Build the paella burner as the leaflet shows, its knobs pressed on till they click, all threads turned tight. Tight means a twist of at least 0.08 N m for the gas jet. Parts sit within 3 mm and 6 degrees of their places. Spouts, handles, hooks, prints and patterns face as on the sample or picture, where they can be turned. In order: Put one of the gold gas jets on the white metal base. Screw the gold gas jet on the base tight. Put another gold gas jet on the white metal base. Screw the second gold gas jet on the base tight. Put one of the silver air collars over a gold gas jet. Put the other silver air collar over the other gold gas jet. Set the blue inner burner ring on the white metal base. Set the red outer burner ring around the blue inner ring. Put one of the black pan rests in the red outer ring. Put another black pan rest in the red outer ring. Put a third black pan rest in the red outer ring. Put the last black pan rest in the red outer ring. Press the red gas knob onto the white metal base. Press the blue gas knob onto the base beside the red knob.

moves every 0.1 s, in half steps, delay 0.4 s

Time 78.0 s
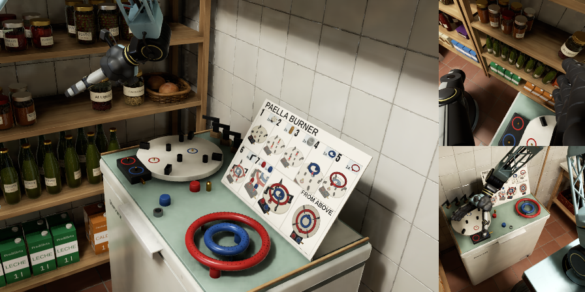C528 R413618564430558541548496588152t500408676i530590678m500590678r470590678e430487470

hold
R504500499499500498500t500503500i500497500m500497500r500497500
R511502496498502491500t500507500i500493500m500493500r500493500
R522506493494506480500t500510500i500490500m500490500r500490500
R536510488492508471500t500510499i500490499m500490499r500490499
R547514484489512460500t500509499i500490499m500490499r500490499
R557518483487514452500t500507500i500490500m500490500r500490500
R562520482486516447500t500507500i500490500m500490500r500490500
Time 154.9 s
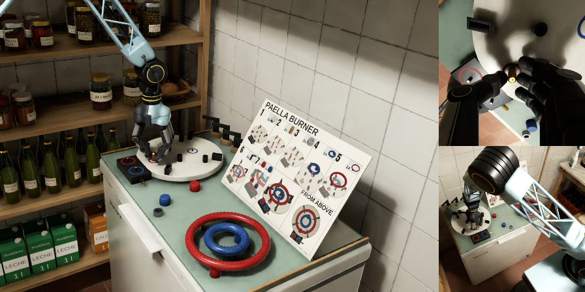C528 R454678569501600500600499494013t500482676i530517678m500518679r470516678e395517530

Rt500521491i500492497m500487495r500491497
Rt500519491m500486495
Ri500496499m500484495
Rt500516493
Rt500515493i500500501m500485495r500501500
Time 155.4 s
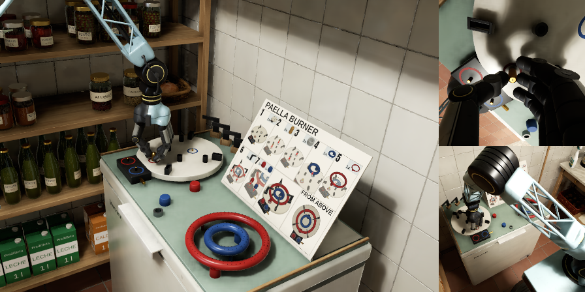C528 R454678569501600500600499494010t500484675i530512676m500518679r470511676e395517530

Rt500513494i500501501
R502498499500520500500t500512495i500502501m500486495r500502501
R502498499500550500500t500511495m500487495r500502501e473514518
R502500499500580502500t500511496i500502501m500487496
R502498500500598500500t500510496m500488496
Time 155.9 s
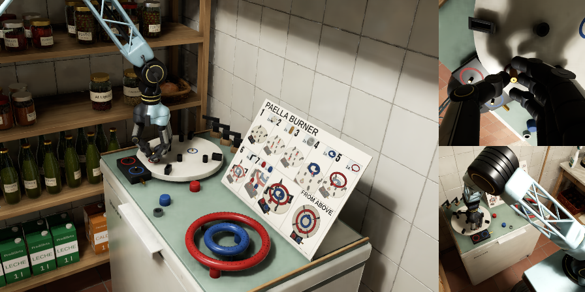C528 R454678569501600500600499494010t500485675i530508675m500519679r470506674e395517530

R504498501500604500500
R504498501500604500500i500501500r500501500
R506498501500604500500t500509496m500490496e455530526
R508498502500604498500i500501500m500490497r500502501
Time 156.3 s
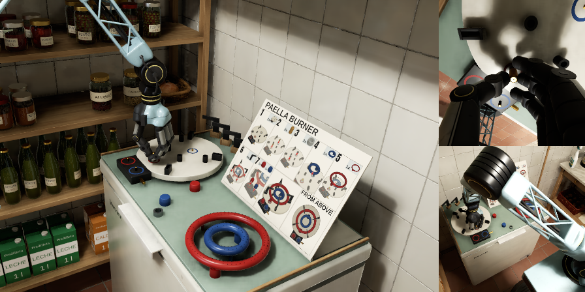C528 R454678569500600500590500457010t500485675i530509676m500518679r470508675e388520534

R508498502500602498500
R508500500500600498500
R511498498500598498500e464532520
R511498496500592498500e467532519
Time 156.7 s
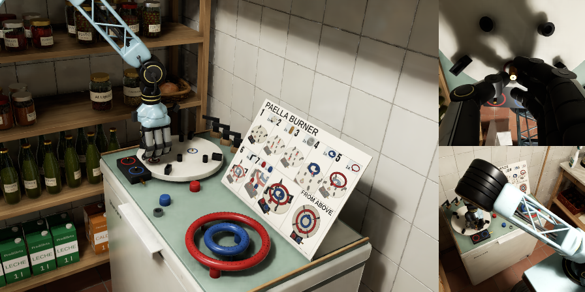C528 R453678569499600499540500408008t500485675i530510676m500516678r470509675e379526539

R512498495500582498500e474530516
R510498494500554500500
R510498492m500493497
Rt500508497
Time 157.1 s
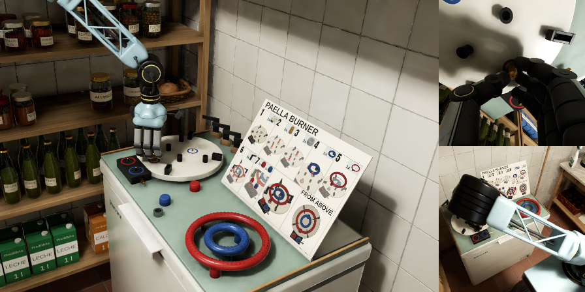C528 R453678570500600500474500404007t500485675i530511676m500516678r470510676e372532543

Ri500501500
R511498490499502498500
Rm500494498
hold
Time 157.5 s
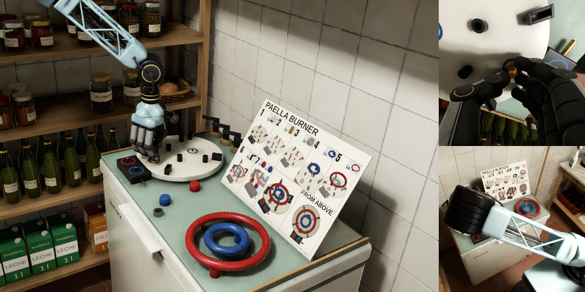C528 R453678571499600500446499416005t500486675i530511676m500514678r470510676e370534544

hold
Rt500504498m500496498
Rt500501500m500499500
Rt500499500m500501500
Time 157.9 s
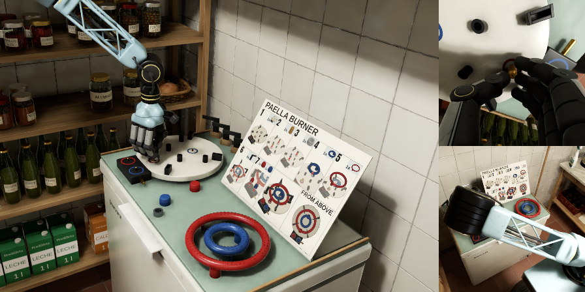C528 R453678571500600500445499416006t500485675i530512676m500515678r470510676e369534544

Ri500501500r500501500
R506500493500500500500t500501499i500502500m500500499r500502500
Rt500501499i500502500m500500499r500503500
Rt500498499i500505500m500503499r500505500
R500500498t500492499i500510501m500507499r500510501
Rt500491500i500510502m500508500r500510502
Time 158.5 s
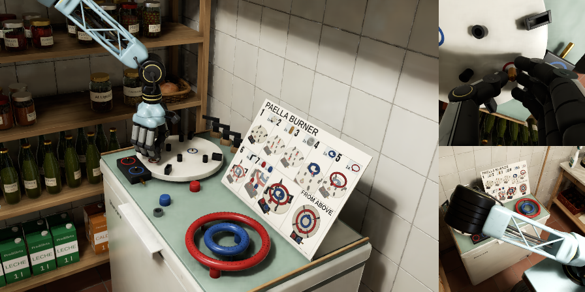C528 R454678570500600500445500417013t500482676i530513676m500518678r470511676e370534544

Rm500505501
Rt500497500m500501500r500504501
hold
R500500498r500502500
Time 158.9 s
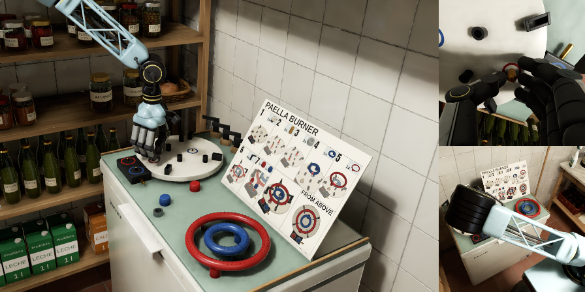C528 R455678570500600500445500417024t500476675i530521677m500523678r470520677e370534544

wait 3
R500492500
R500482500
R500472500
R500466500
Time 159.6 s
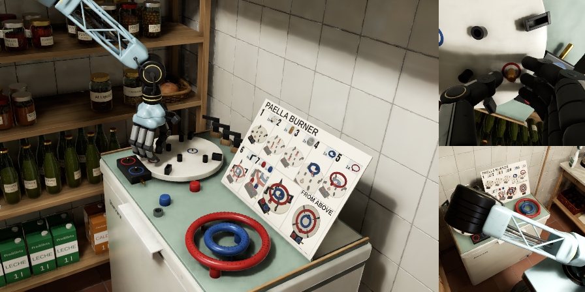C528 R454678570500600500445500417028t500473676i530524678m500524678r470525678e370534544

R500468500
R500476498
R500488498
hold
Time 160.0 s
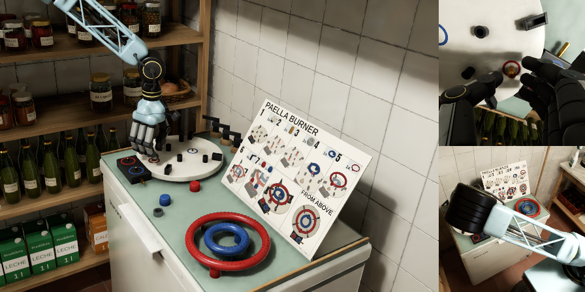C528 R454673570500600500445500416028t500473676i530524678m500524678r470525678e369531543

R500498500
hold
hold
Rt500497502i500506502m500503502r500505502
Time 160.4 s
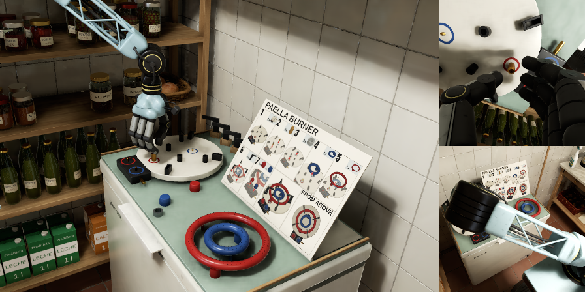C528 R454670570500600500445500417028t500473676i530524678m500524678r470525678e368529542

Rt500481506i500523504m500519505r500523504
Rt500458506i500557502m500542505r500556502
Rt500444500i500578488m500555500r500578488
Rt500455496i500567480m500546495r500567480
Ri500537482r500537482
Rt500485495i500516489r500517489
